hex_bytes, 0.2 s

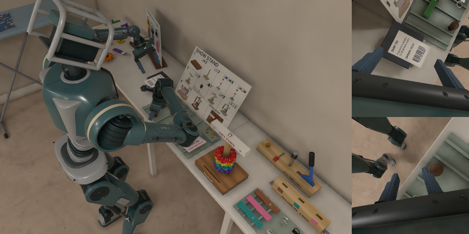R -131 1070 1038, -34 94 1, 12 3 99, 49. L -148 988 1335, 39 86 -32, -64 0 -77, 110. Base. Camera 1932, 0 72 69, 100 1 0

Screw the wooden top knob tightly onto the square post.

8219B87B87F65A664C8EC800800800800800800000800800800
